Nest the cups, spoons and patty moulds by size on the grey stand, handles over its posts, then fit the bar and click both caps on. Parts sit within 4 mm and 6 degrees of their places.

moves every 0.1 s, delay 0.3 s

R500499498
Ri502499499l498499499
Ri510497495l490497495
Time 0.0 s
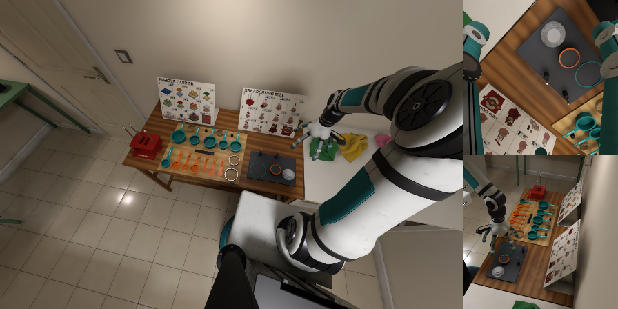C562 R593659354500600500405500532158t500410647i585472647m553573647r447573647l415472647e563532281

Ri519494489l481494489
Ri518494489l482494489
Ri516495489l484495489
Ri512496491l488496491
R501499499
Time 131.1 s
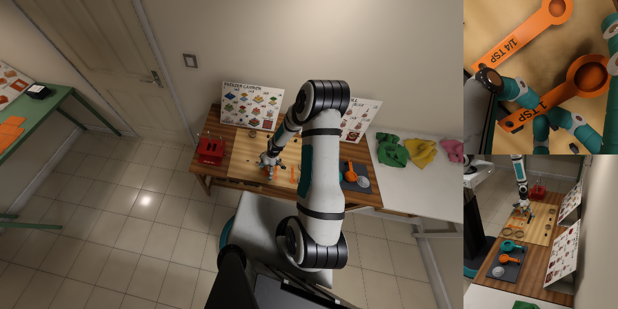C562 R558729356501600500402501520016t500484632i593470643m509513632r491513632l399467639e554570326

R554491497
R554492496500500499500
R554492497500500498500
R553491497
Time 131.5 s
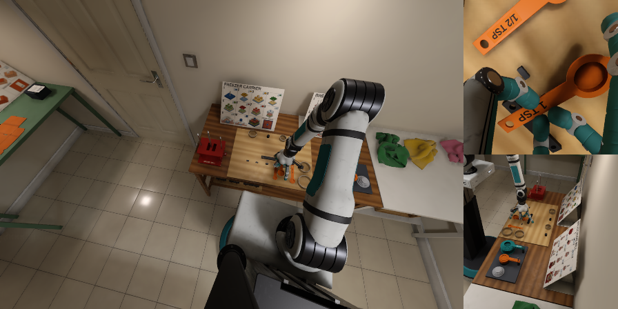C562 R581726355501600500402501520016t500484632i593470643m509513632r491513632l399467639e569567323

R553491497m500498499r500497499
R554491497500500499500
R554491497
R553491497500500498500
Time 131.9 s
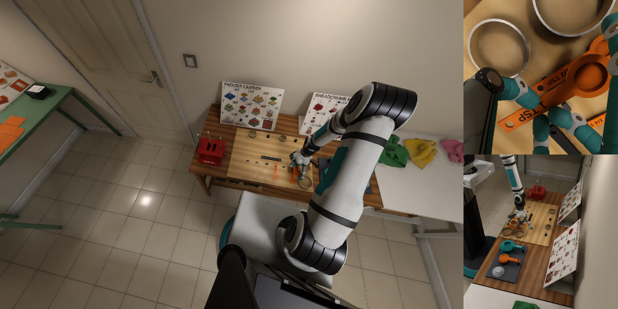C562 R603723354502600500402502520015t500484632i593470643m509513632r491513632l399467639e582566317

R553492497
R553492497
R553491497499500499500
R553491496
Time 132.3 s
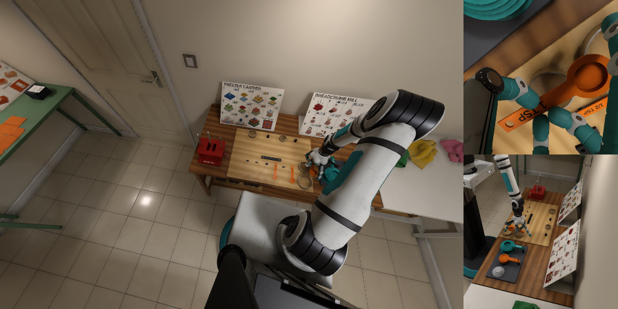C562 R626719353504600500402504519015t500484632i593470643m509513632r491513632l399467639e593568312

R553491497500500499500
R553491497
R553491497500500498500
R552492497
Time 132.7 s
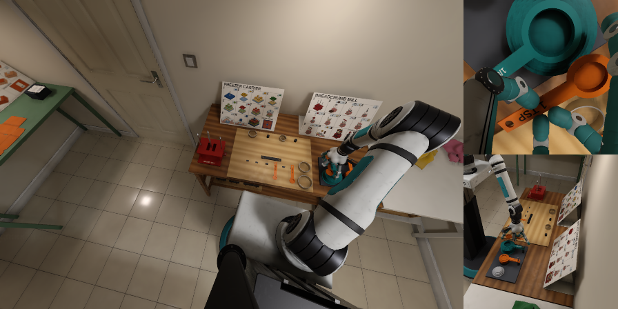C562 R649716351504600499402504519015t500484632i593470643m509513632r491513632l399467639e603572307

R549493497
R543496497500500499500
R535500498
R524504498500500498500
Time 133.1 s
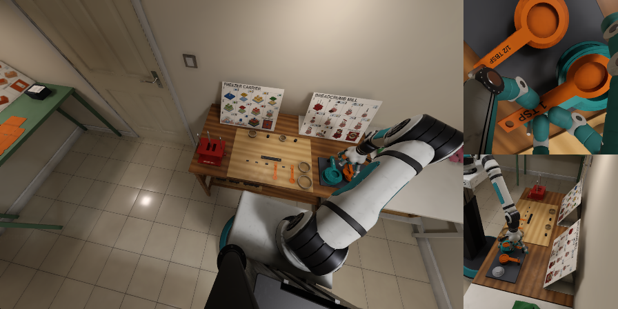C562 R672713350505600499402505519015t500484632i593470643m509513632r491513632l399467639e611578303

R513508499
R504507499
R500504499
hold
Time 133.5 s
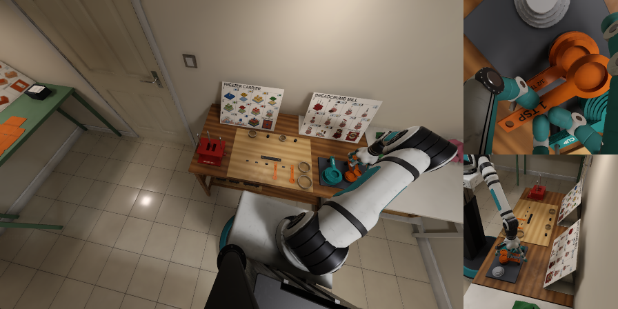C562 R686714349506600498402507519015t500484632i593470643m509513632r491513632l399467639e617587301

hold
hold
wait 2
R498498500
hold
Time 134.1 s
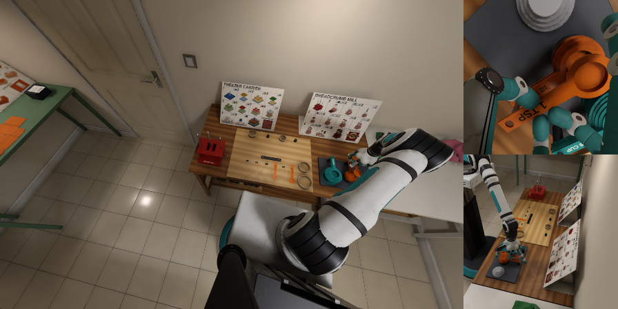C562 R687716349507600499402507519015t500484632i593470643m509513632r491513632l399467639e618590302

R498498500t500504497m501498499r499497499
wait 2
R499501499
R498503499
R498504499
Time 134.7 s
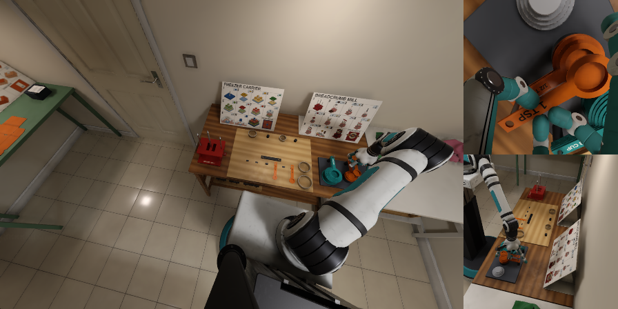C562 R686715350507600499402507519016t500484632i593470643m509513632r491512632l399467639e618589302

R499505499
R499506499
R499508499
R499509499
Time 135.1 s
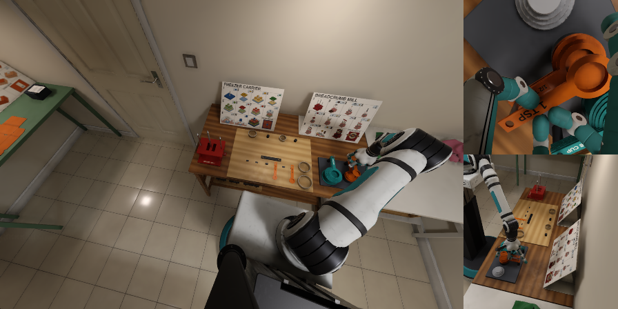C562 R686717350507600499402507519016t500484632i593470643m509513632r491512632l399467639e618590302

R499511499
R499510499
R499508500
R499505500
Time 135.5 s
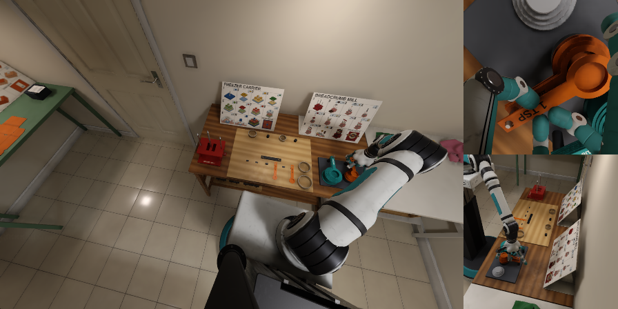C562 R686720349507600499402507519016t500484632i593470643m509513632r491512632l399467639e619593302

R499503499
hold
hold
hold
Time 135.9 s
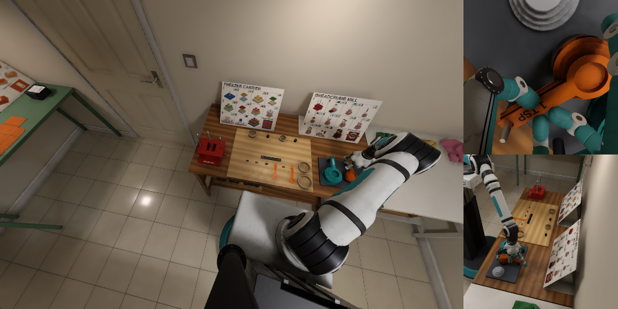C562 R686725350507600498402507519016t500484632i593470643m509513632r491512632l399467639e619596303

Rt500502499m501499500r499498500
Rt500500499m500499500r500499500
Rt500499500m500501500r500501500
Rt500499500m501501500r499501500
Rt500499500m501502500r499502500
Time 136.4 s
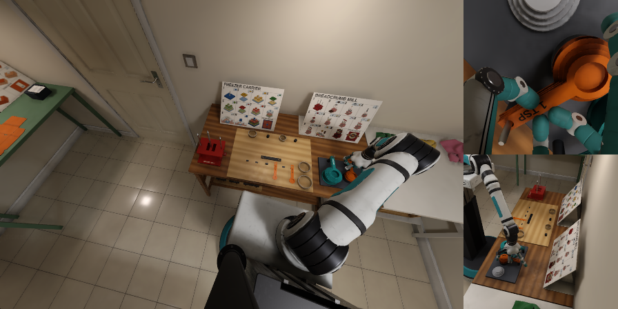C562 R686725349507600499402507519016t500484632i593470643m509513632r491512632l399467639e619597303

Rt500498500r499502500
Rt500495500i501500499m503504500r497504500
Ri509497495r497504500l494498495
Ri514495491l492498493
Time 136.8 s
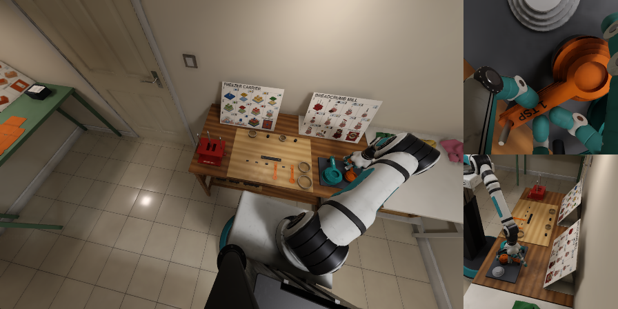C562 R686725349507600499402507519018t500482632i593470643m510514632r490514632l399467639e619597303

hold
Ri509497493m501501500l494498495
Ri507498495l496499496
R499497500i505498496l496498496
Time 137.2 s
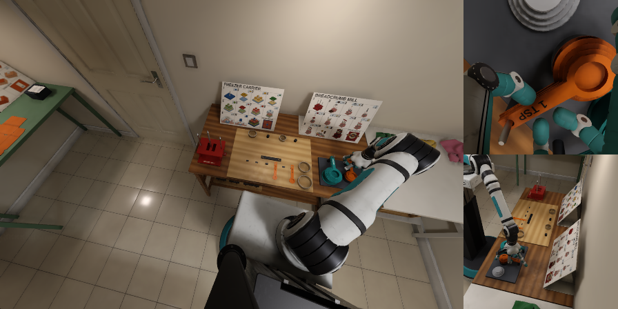C562 R686725349507600499402507519027t500478632i603466637m513517632r488518632l397466637e619597303

R499492500i503499497l496499497
R497485499i501500499
R492478498i503499497
R481478498500500501500i502499498l496499497
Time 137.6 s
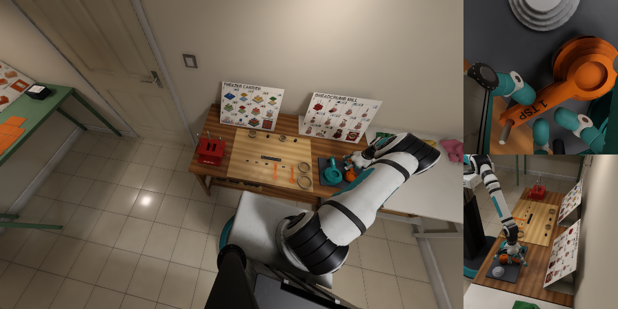C562 R686724350507600499402507519028t500478632i612463630m513518632r487518632l396466636e619596303

R466484497i504499497l496499496
R453493496500500501500l496498496
R446500495501500501500i502500498
R444504495500500502500l498499498
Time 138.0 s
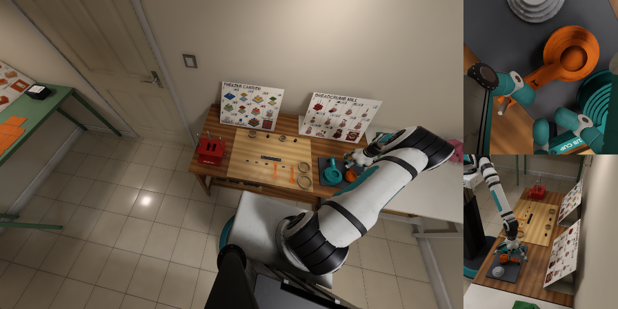C562 R680717349507600499402507519029t500478632i611464631m513518632r487518632l391465633e617588302

R444506495500500502500
R445506495
R445506495500500502500
R444506495
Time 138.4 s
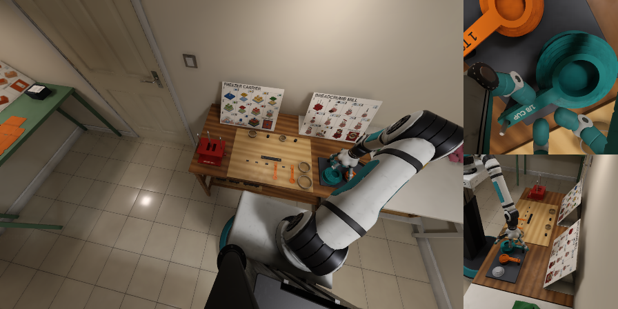C562 R658717348505600499402505519029t500478632i613464629m513518632r487518632l388463630e609576304

R444506495
R445506495500500501500
R445506496501500502500
R446506495
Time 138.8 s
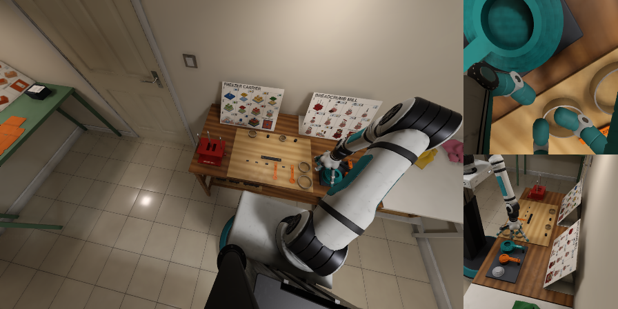C562 R634720346504600499402504519029t500478632i613464629m513518632r487518632l387463629e601569307

R449506495500500502500
R455508496
R464511497
R476512497501500502500
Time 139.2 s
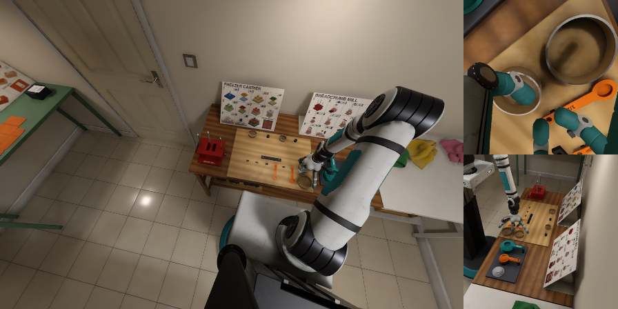C562 R611723345502600500402502519029t500478632i613464629m513518632r487518632l387463629e591566312

R487512497
R496509498
R499504499
R500500499500500500500
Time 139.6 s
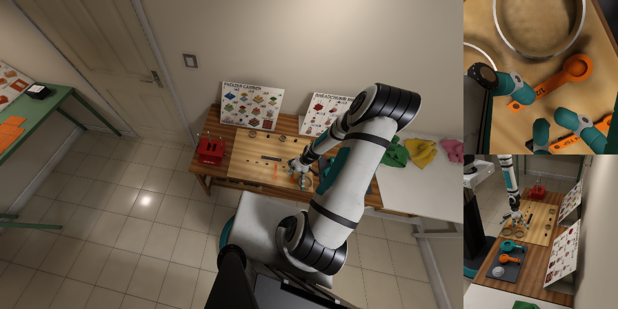C562 R598728344501600500402500519029t500478632i613464629m513518632r487518632l387463629e585567317

hold
hold
hold
hold
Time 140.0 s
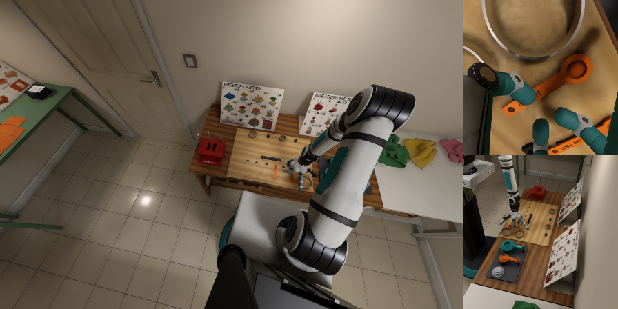C562 R597730344500600500402500519029t500478632i613464629m513518632r487518632l387463629e584569318

R501499499
R502499499
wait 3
R500505499
R500510499
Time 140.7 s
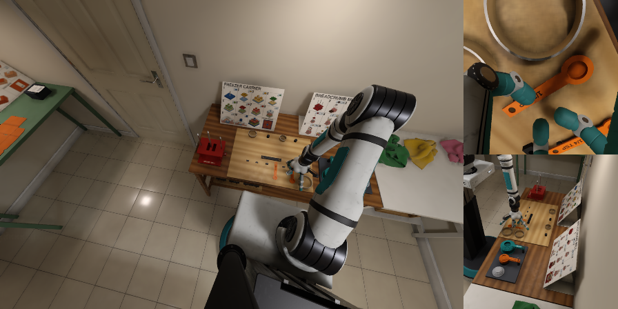C562 R597730344500600500402500519029t500478632i613464629m513518632r487518632l387463629e585569318

R500511500
R500509500
R500508499
R500507499
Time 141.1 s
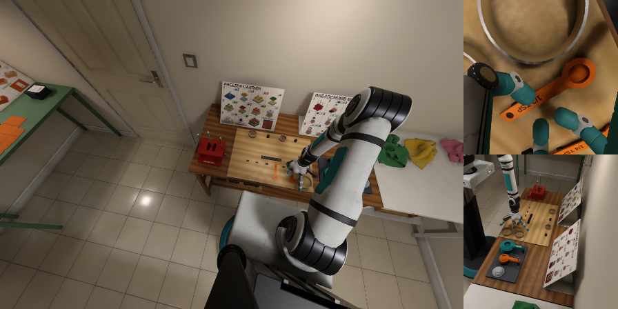C562 R597733344500600500402500519029t500478632i613464629m513518632r487518632l387463629e585571319

R500505499
R500504499
R500502499
hold
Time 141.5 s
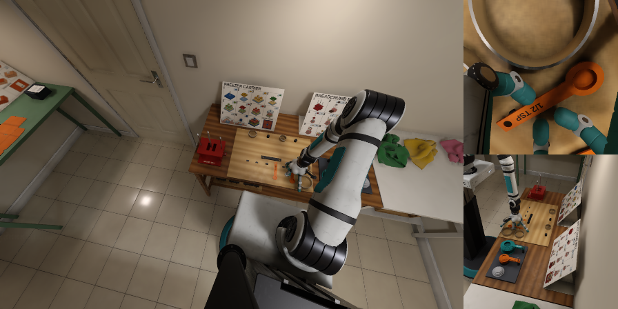C562 R597736344500600500402500519029t500478632i613464629m513518632r487518632l387463629e586574321

hold
Rt500501500m499499500r501499500
Rt500505500m497496500r503496500
hold
Rt500504500m497496500r503496500
Rt500501500m499499500r500499500
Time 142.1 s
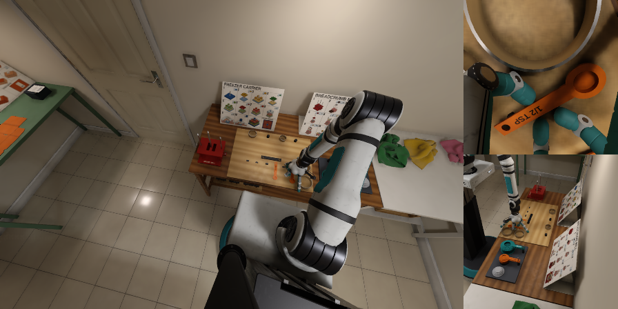C562 R597737344500600500402500519028t500478632i613464629m513518632r487518632l387463629e586576322

Rt500502498i496501503m498498498r502498498l503501503
Rt500503498i494502505m498498498r502497498l506502505
Ri494502505l506502505
Ri494502505m499498499l506502505
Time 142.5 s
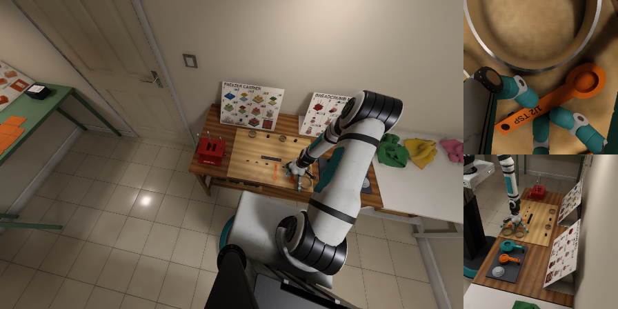C562 R597737344500600500402500519019t500483632i613464629m510514633r490514633l387463629e586576321

Ri494502505l506502505
Ri494502504l506502505
Ri494502504l506502504
Ri493502504
